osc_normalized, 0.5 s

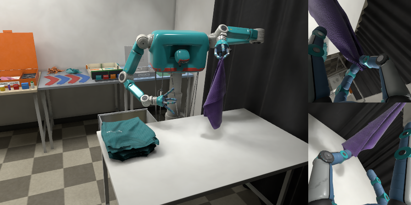R 320 -83 1005, 38 92 11, 92 -38 6, 44, tips 0 -29 123, 90 0 114, 0 29 123, -94 0 111. L 444 167 1335, 70 -19 -69, 32 95 5, 1, tips 0 8 120, 76 0 121, 0 -6 119, -76 0 122. Base. Camera 1773 -472 1615, -91 15 -39, 15 99 3

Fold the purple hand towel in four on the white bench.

[-0.002, 0.026, -0.009, 0.080, 0.061, -0.010, 0.29, 0.000, 0.000, 0.000, 0.000, 0.000, 0.000, 0.000, 0.000, 0.000, 0.000, 0.000, 0.000, 0.015, -0.014, 0.079, 0.084, -0.063, -0.110, 1.00, 0.000, 0.000, 0.000, 0.000, 0.000, 0.000, 0.000, 0.000, 0.000, 0.000, 0.000, 0.000, 0.000, 0.000, 0.000]
